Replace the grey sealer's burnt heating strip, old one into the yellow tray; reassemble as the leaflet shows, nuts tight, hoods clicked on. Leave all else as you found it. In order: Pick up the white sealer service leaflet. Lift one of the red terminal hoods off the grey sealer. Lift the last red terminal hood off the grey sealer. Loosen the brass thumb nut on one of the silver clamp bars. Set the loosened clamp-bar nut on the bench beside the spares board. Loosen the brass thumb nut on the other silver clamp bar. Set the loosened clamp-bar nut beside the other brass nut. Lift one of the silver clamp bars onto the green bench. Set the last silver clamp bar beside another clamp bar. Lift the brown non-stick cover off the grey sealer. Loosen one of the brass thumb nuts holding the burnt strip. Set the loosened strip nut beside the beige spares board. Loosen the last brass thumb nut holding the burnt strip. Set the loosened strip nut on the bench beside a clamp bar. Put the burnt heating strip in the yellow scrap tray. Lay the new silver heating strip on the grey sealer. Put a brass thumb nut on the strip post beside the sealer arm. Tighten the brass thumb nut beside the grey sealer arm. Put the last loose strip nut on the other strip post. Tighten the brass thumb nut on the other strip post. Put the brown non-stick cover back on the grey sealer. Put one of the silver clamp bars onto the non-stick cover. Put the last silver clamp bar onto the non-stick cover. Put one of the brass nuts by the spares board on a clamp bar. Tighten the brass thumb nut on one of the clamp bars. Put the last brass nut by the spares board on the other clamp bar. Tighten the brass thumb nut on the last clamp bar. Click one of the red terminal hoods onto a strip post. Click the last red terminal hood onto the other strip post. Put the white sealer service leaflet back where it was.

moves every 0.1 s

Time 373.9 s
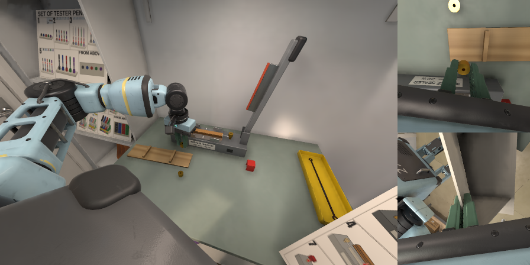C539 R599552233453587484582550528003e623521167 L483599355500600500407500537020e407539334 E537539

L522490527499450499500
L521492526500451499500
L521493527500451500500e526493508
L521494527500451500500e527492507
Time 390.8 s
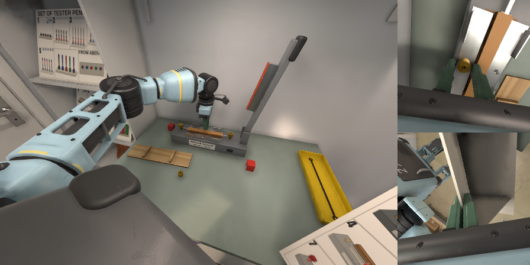C539 R599551233453587484582550528003e623521167 L508601387500600500485500401029e446539342 E537539

L500499500499473500500
hold
hold
L500500500500500500471
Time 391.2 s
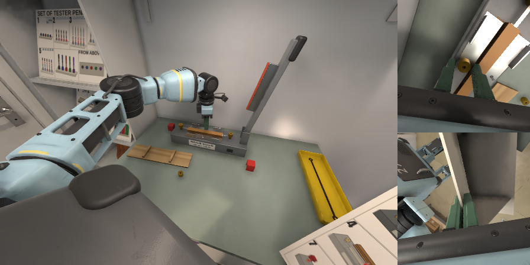C539 R599551233453587484582550528003e623520167 L508601387500600500501500400029e447539342 E537539

hold
hold
hold
L500500500501504500500
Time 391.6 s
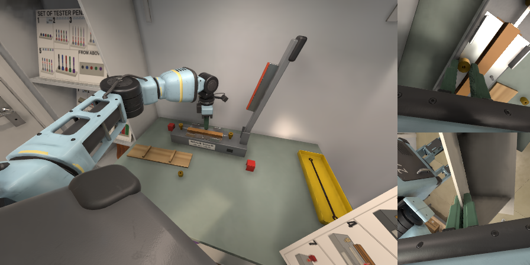C539 R599551233453587484582550528003e623520167 L508601387500600500501500400020e447539342 E537539

L500500500501519500500
L500500500501536500500
L500500500501548500500e500500500
L500500500501553500500
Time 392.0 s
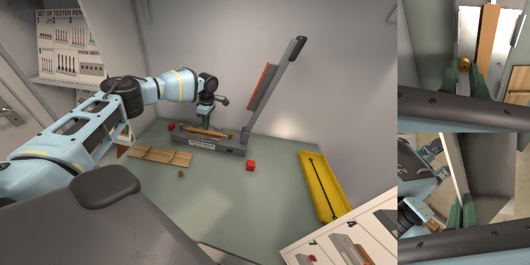C539 R599551233453587484582550528003e623521167 L508601387500600500447500415020e446539342 E537539

L500500500501554500500
L500500499501555500500e499501500
L500500499501556500500
L500501499501556500500
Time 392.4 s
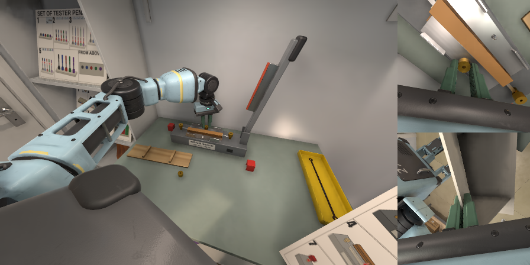C539 R599551233453587484582550528003e623521167 L508601387500600500402500482020e447540341 E537539

L499500499501555500500e498500500
L499500499501555500500
L499501499501555501500
L498501499501555501500e501500501
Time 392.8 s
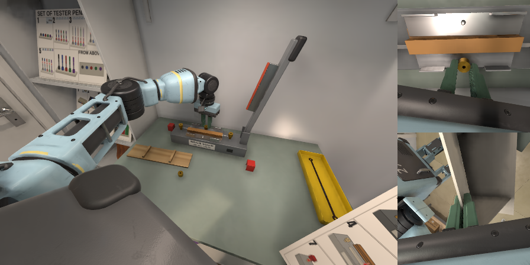C539 R599551233453587484582550528003e623521167 L509601387500600501421500561020e446541342 E537539

L498501499500555501500
L498501499501555501500
L498501499501555501500
L497501500501555501500e500499500
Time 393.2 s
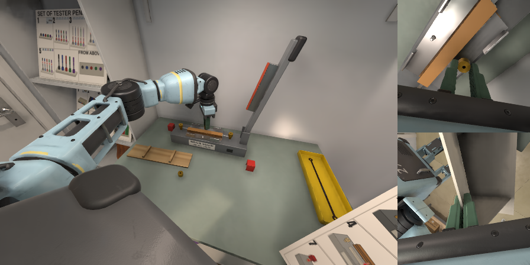C539 R599552233453587484582550528003e623521167 L509601387501600500491500600020e446542342 E537539

L497500500501555501500
L497500500502555501500
L498500501502555501500
L498500501502555501500e499500500
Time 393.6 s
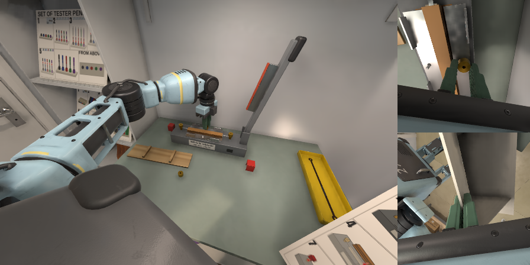C539 R599552233453587484582550528003e623521167 L509601387500600499567500574020e446542342 E537539

L498500501502555500500
L498500501502555500500e497499500
L498500501502555500500
L498500502502554500500
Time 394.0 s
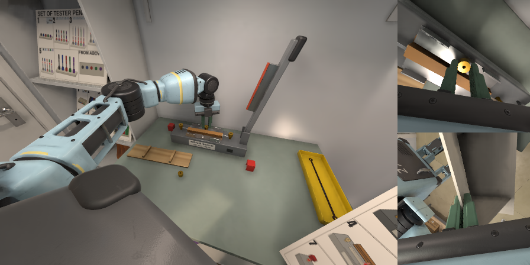C539 R599551233453587484582550528003e623520167 L508601387500600500600500501020e446542342 E537539

L499500502501551500500e499498499
L499500502501544500500
L499500501501527500500
hold
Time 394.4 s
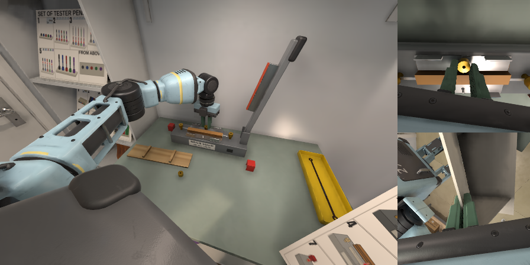C539 R599551233453587484582550528003e623521167 L508601387500600500587500451020e446542342 E537539

L499500501501501500500
hold
hold
L499500501500500500510
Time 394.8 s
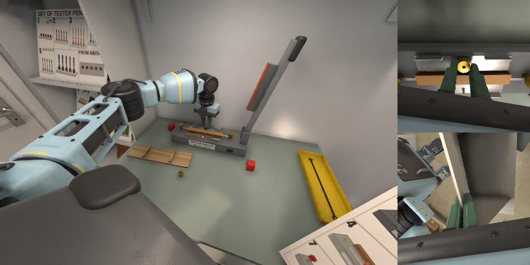C539 R599551233453587484582550528003e623521167 L508601387500600500587500451020e446542342 E537539

L499500501500500500508
hold
hold
L501500500500497500500
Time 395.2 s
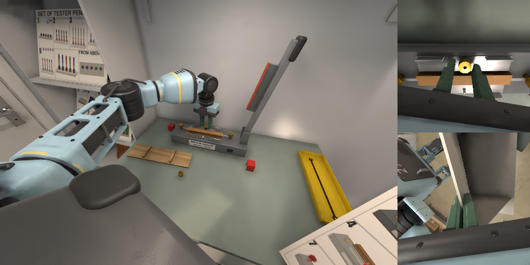C539 R599551233453587484582550528003e623521167 L508601387500600500587500451028e446542342 E537539

L501500500500481500500
L500500500500463500500
L500500500499452500500
L500500500499447500500e502496500
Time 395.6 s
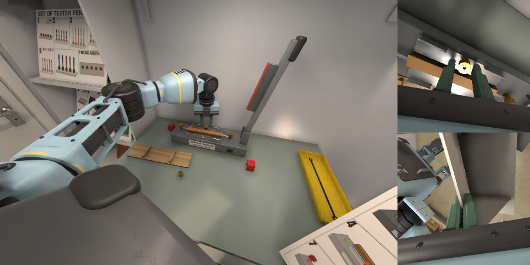C539 R599551233453587484582550528003e623521167 L508601387500600500600500506028e446543342 E537539

L500500500499445500500
L500500500499446499500
L499500500499445499500
L500500500499445500500e501499500
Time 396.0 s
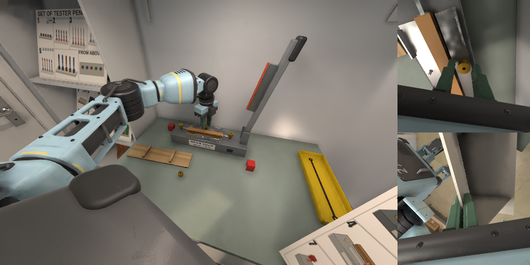C539 R599551233453587484582550528003e623521167 L508601387500600500564499577028e446542342 E537539

L500500500499445500500
L500500500499444500500e501497500
L500500500499445500500
L500499500499445500500
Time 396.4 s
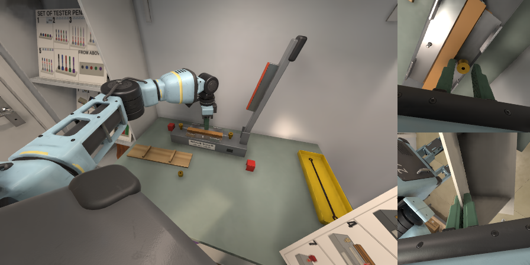C539 R599551233453587484582550528003e623521167 L508601387500600500486500599028e446541342 E537539

L500500500499445500500e500498499
L499500500499445500500
L500500500499445500500
L500500500499445500500e500498499
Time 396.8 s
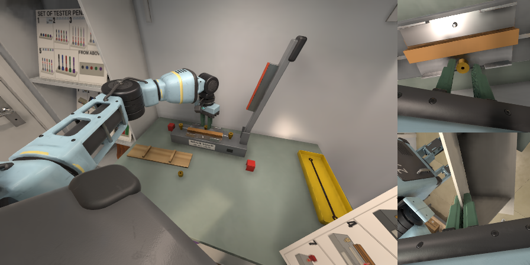C539 R599551233453587484582550528003e623521167 L508601387499600500418499557028e447541342 E537539

L500500500500444499500
L500499500500444499500
L499501499499445500500e500499500
L500500500499446500500
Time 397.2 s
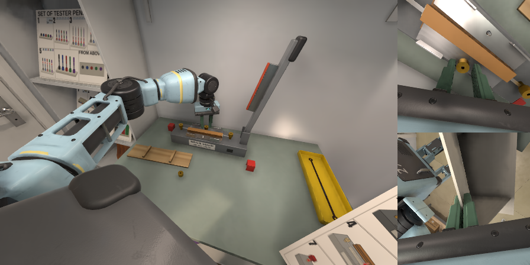C539 R599552233453587484582550528003e623521167 L508601387499600500403499477028e447540342 E537539

L500500500499445499500
L500500500499445499500e499499500
L500500500499445500500
L500500500499445500500e502495500
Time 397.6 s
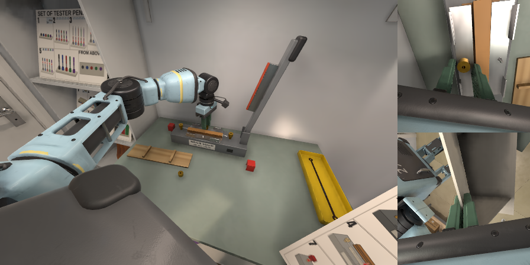C539 R599551233453587484582550528003e623521167 L508601387499600500451499413028e447540342 E537539

L500500500499449499500
L500499500500456499500
L500500500500474500500
L500500500500490500500
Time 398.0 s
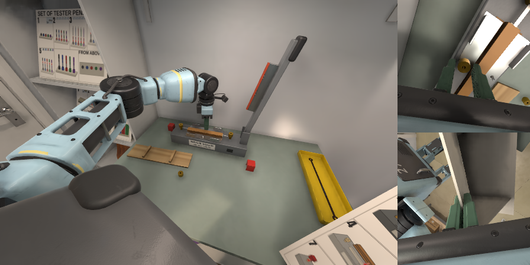C539 R599551233453587484582550528003e623521167 L508601387500600500501500400028e446539342 E537539

L500500500
L500500500500500500471
hold
hold
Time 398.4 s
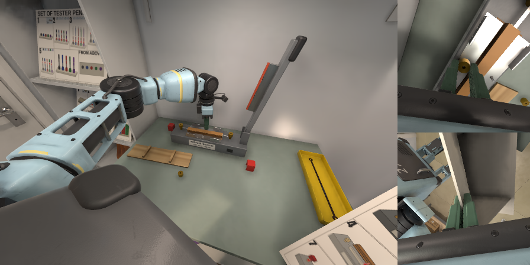C539 R599551233453587484582550528003e623521167 L508601387500600500501500400019e446539342 E537539

hold
L500500500500504500500
L500500500500519500500
L500500500500536500500
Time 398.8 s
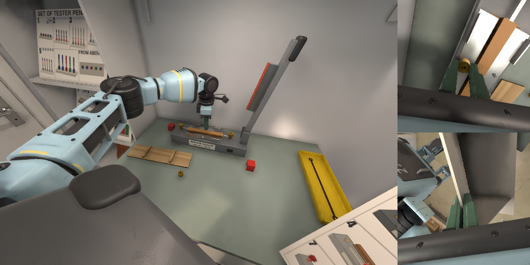C539 R599551233453587484582550528003e623521167 L508601387500600500482500402019e446539342 E537539

L500500500501548500500e500499500
L500500500501553500500
L499500500501555501500
L499500500502555500500
